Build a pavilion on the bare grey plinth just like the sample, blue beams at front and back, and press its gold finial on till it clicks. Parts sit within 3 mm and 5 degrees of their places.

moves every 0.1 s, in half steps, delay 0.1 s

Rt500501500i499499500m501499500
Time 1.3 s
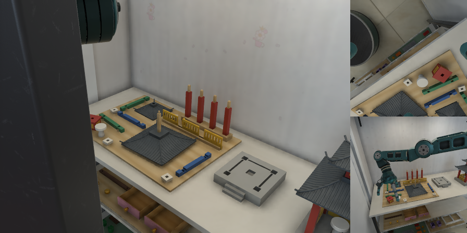C530 R393624505500600500533500594148t500416653i573542653m427542653e425554462

Rt500504500i493496501m507496501
Ri478487506m522487506
Rt500505500i478487505m522487505
Rt500506501i478487503m522487503
Rt500507500i478487500m522487500
Rt500508500i480488499m520488499
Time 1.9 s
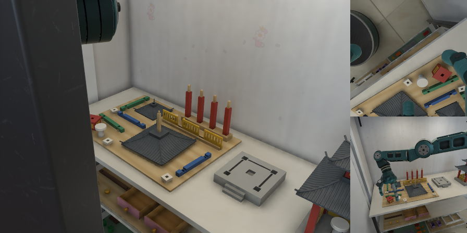C530 R393624505500600500533500594111t500423653i549528658m451528658e425554462

Rt500508500i482490499m518490499
Rt500511500i484491499m516491499
Rt500508499i485491498m515491498
Ri485491497m515491497
Ri485492496m515492496
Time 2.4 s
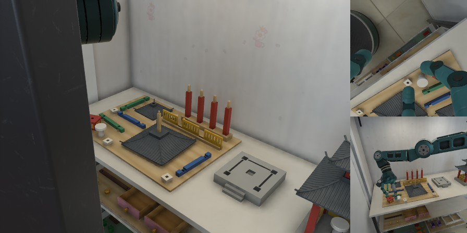C530 R393624505500600500533500594055t500438653i520511656m480511656e425554462

hold
hold
hold
R500502504504496502500
R500508513508492502500
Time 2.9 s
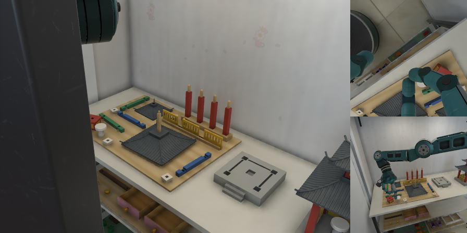C530 R393624505500600500533500594036t500439652i508505653m492505653e425554462

R501514521513486504500
R500516527518480504500
R501518534522474504500
R500518540528468507500
R502520541530460506500
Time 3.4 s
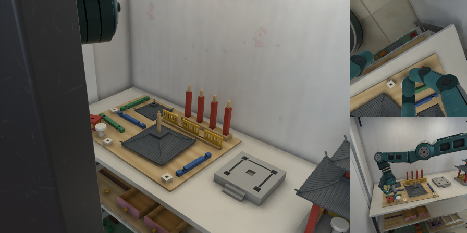C530 R393628513494599516515485598036t500439652i508505653m492505653e426560461

R502520541532456503500
R502516541533450501500
R504516538534444499500
R508514533534440495500
R512512526531438491500
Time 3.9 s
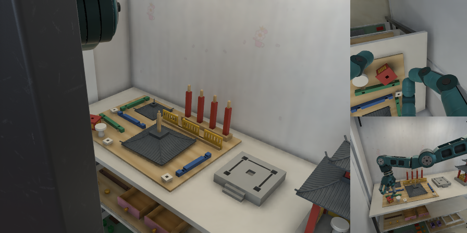C530 R393632523480591536477460589036t500439652i508505653m492505653e427569458

R513508518530436486500
R519508512528436480500
R523508503525436477500
R530508495520438474500
R535508488515442470500
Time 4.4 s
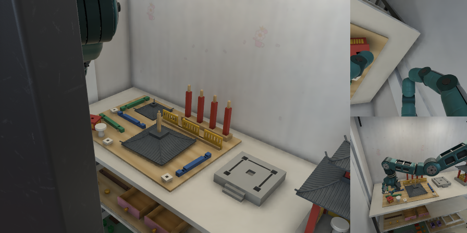C530 R397635528468584544428448546036t500439652i508505653m492505653e430582451

R540506487513446466500
R544504484511450465500
R546504480506456465500
R547502479504462466500
R546500480503468468500
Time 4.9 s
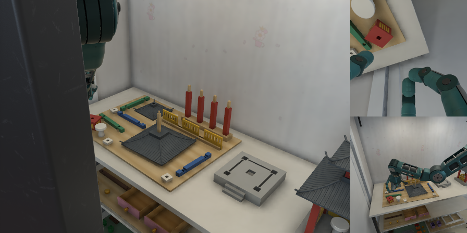C530 R409636524474589538404472499036t500439652i508505653m492505653e433593443

R542498483501472471500
R535498484499478475500
R529498487499484479500
R520498492500490487500
R512498495499494493500
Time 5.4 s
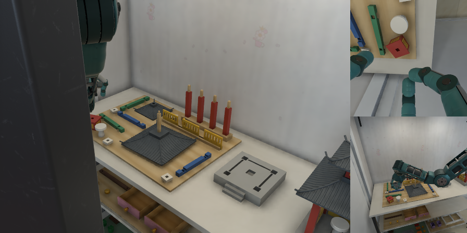C530 R420636520488594533403497475036t500439652i508505653m492505653e435598438

hold
hold
hold
R500504500
R500514500e500516500
R500532500e500534500
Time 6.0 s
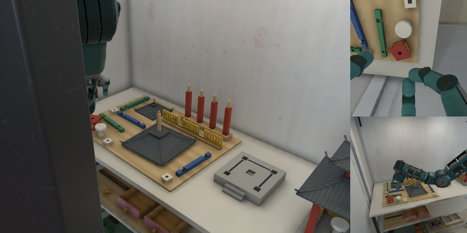C530 R421636519490594533404500472036t500439652i508505653m492505653e436599437

R500546500e498544499
R499552502e499544497
R500550500e499544497
R500544500e499542497
R500538500e500540500
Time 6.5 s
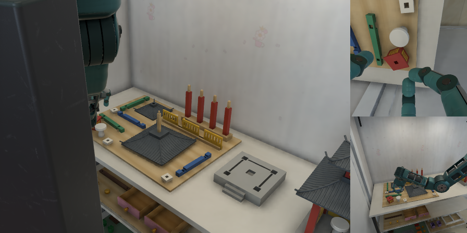C530 R421648519490594532404500472036t500439652i508505653m492505653e436610437

R500540500e500540500
R500538500e500540500
R500528500e499538502
Re499524502
hold
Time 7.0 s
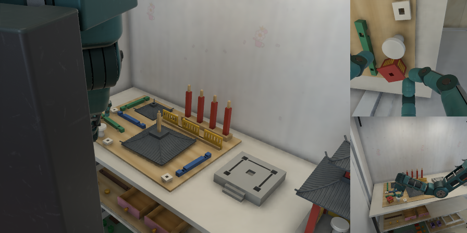C530 R421658519490594533404500472036t500439652i508505653m492505653e436621437

hold
hold
hold
R503522508
R504540515
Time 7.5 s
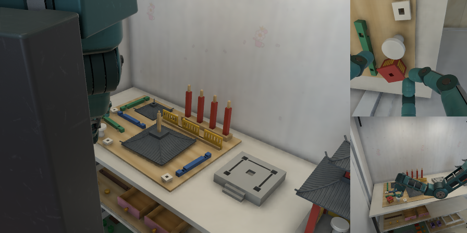C530 R421658519490594533404500472036t500439652i508505653m492505653e436621437

R504544518501502498500
R504540515
R503540508
R501538503
R504526500
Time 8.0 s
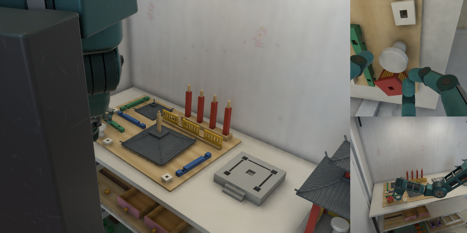C530 R422670523491594533404501473036t500439652i508505653m492505653e436620438

R508510502
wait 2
R500500500
hold
Rt500506501i497498500m503498500
Rt500508501i496498500m504498500
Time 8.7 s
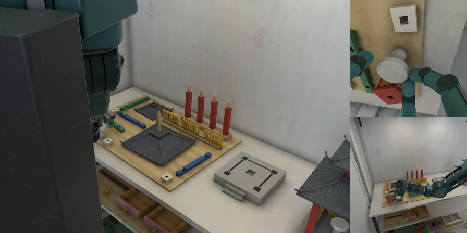C530 R423672523491594533404501473036t500439652i508505653m492505653e437621438

Rt500507500
Rt500504500
Rt500504499
Rt500505499
Rt500501500i495497497m505497497
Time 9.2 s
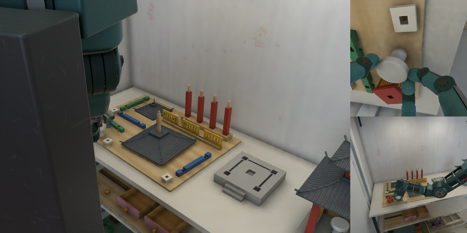C530 R423672523491594533404501473029t500448652i507504654m493504654e437621438

Rt500505500i489494494m511494494
Rt500510499i484491490m516491490
Rt500512499i483490489m517490489
Rt500512499i483490489m517490489
Rm518490489
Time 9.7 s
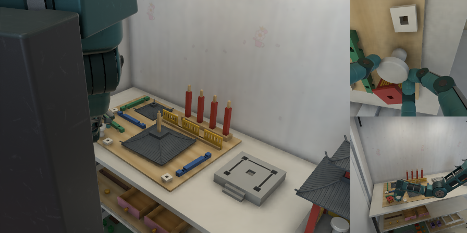C530 R423672523491594533404501473026t500449653i506503654m494503654e437621438

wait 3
Ri482490489
hold
hold
R500496500
R504486497
R516468486500502500500
R532454467500506500500
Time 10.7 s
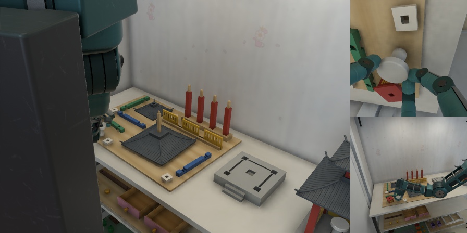C530 R425669522492594533404501474026t500449653i506503654m494503654e437622437

R553458448500510500500
R570470437500512500500
R580484435498514499500
R583492437498514499500
R589496439498514499500
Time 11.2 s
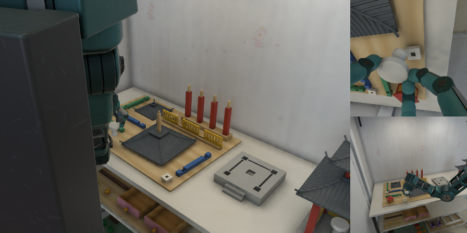C530 R443662506495594534401501485026t500449653i506503654m494503654e446632425

R590498440498514499500
R591498443498514499500
R591498447500514500500
R594498451500516500500
R595498454498516499500
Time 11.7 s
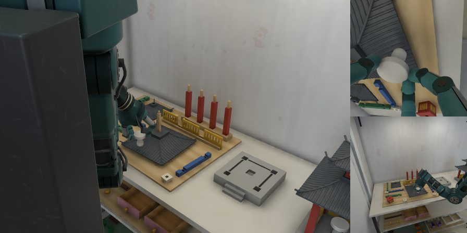C530 R466661492499594534400500497026t500449653i506503654m494503654e454637415

R596498456498514499500
R595498458499514497500
R596498456499516497500
R597496459498516499500
R598498460498514499500
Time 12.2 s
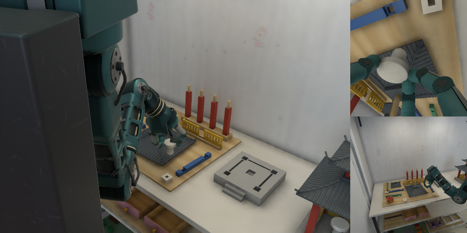C530 R492660480504594533401500511026t500449653i506503654m494503654e461639407

R599498463501514498500
R598498464501516498500
R599496467499516497500
R599496471498514499500
R602496475498514499500
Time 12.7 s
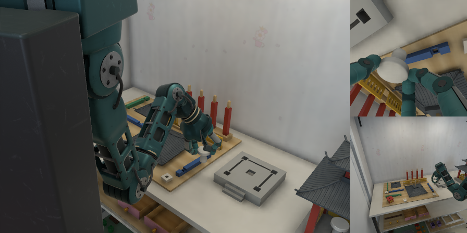C530 R519660471508594532403500524026t500449653i506503654m494503654e469639406

R605496479499516497500
R603498482501514498500
R599502485501514498500
R592506490499512497500
R564514496498508499500
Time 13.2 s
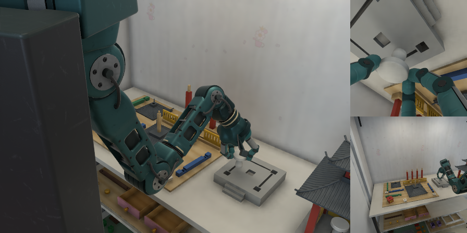C530 R547660466512594530407500536026t500449653i506503654m494503654e481635411

R534520499500506500500
R512516499
hold
R497500501499500497500
hold
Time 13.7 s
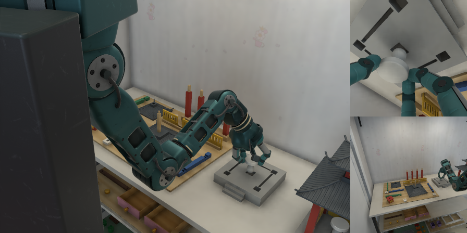C530 R554663465513595530408500539026t500449653i506503654m494503654e486633413

hold
R505506503500498500500
R509510504499496502500
R507510504
R503510504
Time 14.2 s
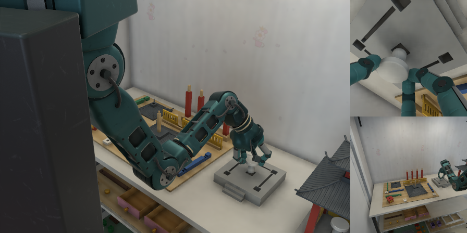C530 R555665466512595529407501538026t500449653i506503654m494503654e487632413

R499510502
R498510499
R498508499
R500510500
R502514501
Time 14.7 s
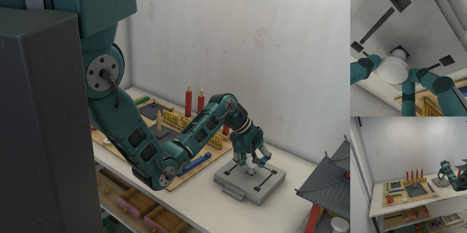C530 R555666466513595530407501538026t500449653i506503654m494503654e486633413

R500516500
hold
R501514503
hold
hold
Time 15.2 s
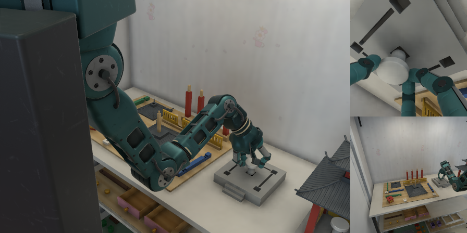C530 R555667466514595530407502538026t500449653i506503654m494503654e486633412

R502492501
R500476500500500500500
R502476501
hold
hold
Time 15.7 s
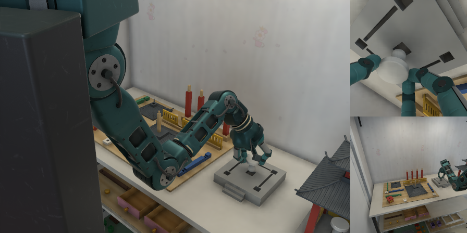C530 R555663466514595529408502538026t500449653i506503654m494503654e486633413

R500498500
hold
hold
hold
R500498500
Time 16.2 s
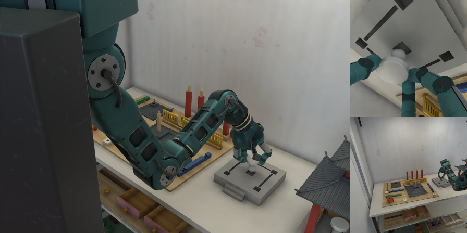C530 R555663466514595529407502538026t500449653i506503654m494503654e486633413

hold
R502500501
hold
R500500500
R500502500499500502500
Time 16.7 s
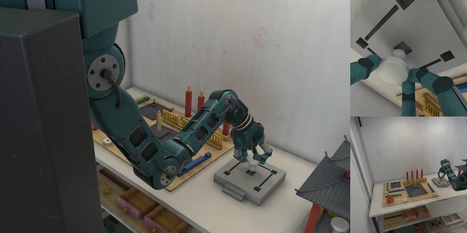C530 R556663466514595530407502538026t500449653i506503654m494503654e487632413

R501504503496500504500
R501506503493500505500
R501506503494500504500
R502506501496500503500
R500508500
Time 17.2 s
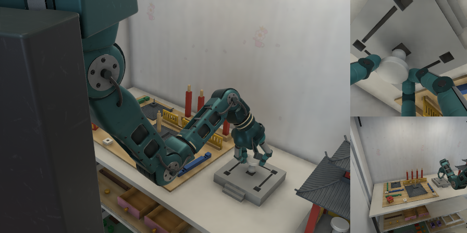C530 R556665467510596525407500538026t500449653i506503654m494503654e488631415

R498510499
R498510499
R500508500
hold
hold
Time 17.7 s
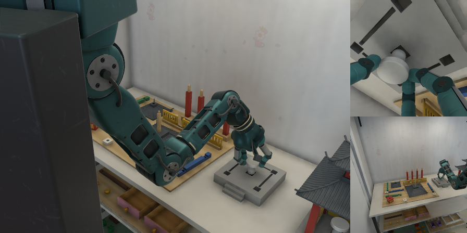C530 R556666466511596525407500538026t500449653i506503654m494503654e488631415

R502494501
R502484501
R502484501
hold
hold
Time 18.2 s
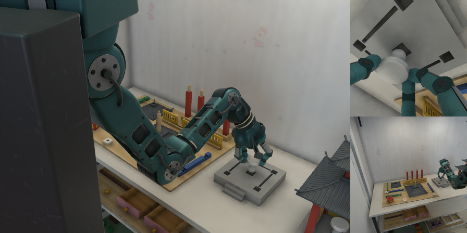C530 R556664466510596525407500538026t500449653i506503654m494503654e489631415

hold
R499502502
R497504501
R496508498
R498508499
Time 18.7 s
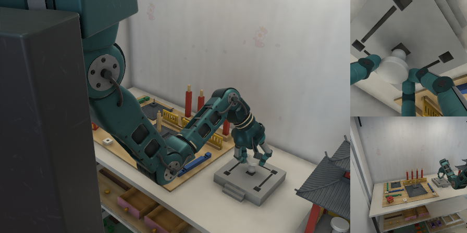C530 R555665466510596525407500538026t500449653i506503654m494503654e488631415

R500510500
R500510500
hold
hold
R500504500
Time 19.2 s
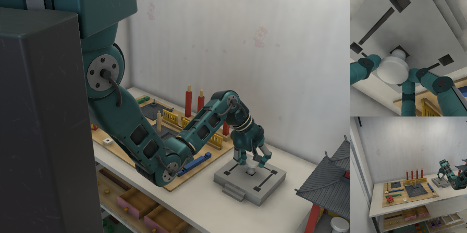C530 R555666466511596525407500538026t500449653i506503654m494503654e488631415

R500504500499500502500
hold
R502502501
R502492501
R500482500500500500500
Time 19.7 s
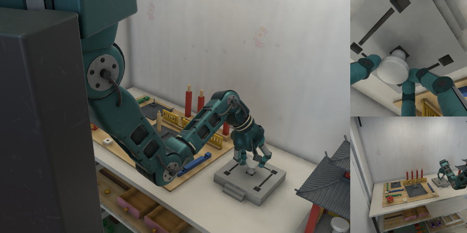C530 R555666466510596525407500538026t500449653i506503654m494503654e488631415

R500482500
hold
hold
hold
R501504503
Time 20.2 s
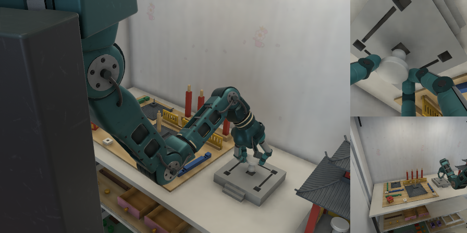C530 R555664466510596525408500538026t500449653i506503654m494503654e489631415

R501508503
R502508501
R500508500
R500510500
R500510500
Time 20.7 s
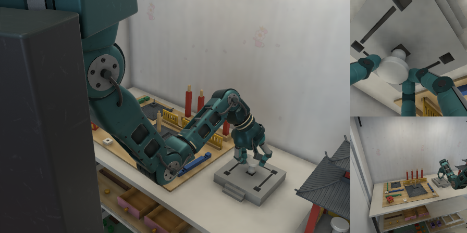C530 R556666467510596525407500538026t500449653i506503654m494503654e488631415

R500506500
hold
R500504500
hold
R500502500
R500492500
R502484501
